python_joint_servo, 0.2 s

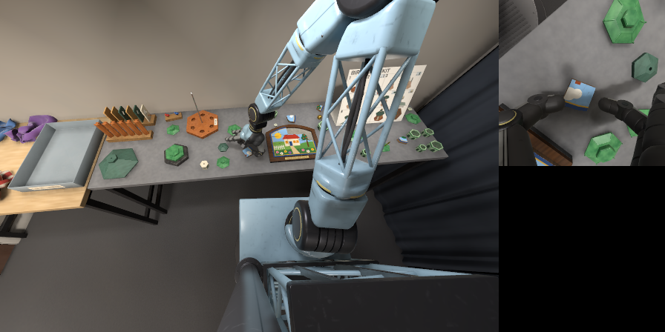R joints 6 30 27 135 -9 15 -27, 493 195 43, 1 20 -98, 60 79 17, 49, tips 0 -37 160, 30 120 161, 0 35 162, -30 122 160. Torso joints 472. Base. Head -2 63. Camera 3 202 803, 45 -1 -89, -3 -100 0
arm.servo_j([0.103, 0.518, 0.472, 2.348, -0.164, 0.254, -0.467])
arm.gripper.move(0.049)
arm.move_thumb(0.000, -0.037, 0.160)
arm.move_index(0.030, 0.120, 0.161)
arm.move_middle(0.000, 0.035, 0.162)
arm.move_ring(-0.030, 0.122, 0.160)
torso.move(0.472)
base.move(0.000, 0.000, 0.000)
head.move(-0.030, 1.099)

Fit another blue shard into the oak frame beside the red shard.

arm.servo_j([0.101, 0.516, 0.459, 2.357, -0.077, 0.232, -0.367])
arm.gripper.move(0.050)
arm.move_index(0.030, 0.126, 0.157)
arm.move_ring(-0.030, 0.125, 0.156)
head.move(-0.028, 1.099)
